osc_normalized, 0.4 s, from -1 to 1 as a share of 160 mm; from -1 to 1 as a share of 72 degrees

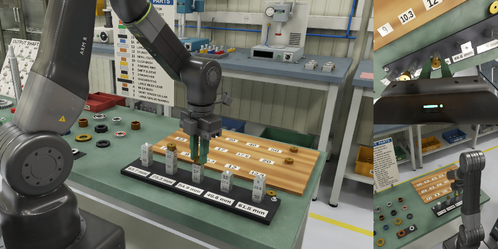R 418 -171 77, 0 0 -100, -33 -94 0, 23. Base. Camera -263 -513 468, 81 45 -37, 50 -87 2

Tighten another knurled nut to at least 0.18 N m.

[0.005, 0.000, -0.001, -0.001, 0.000, -0.673, 0.99, 0.000, 0.000, 0.000]
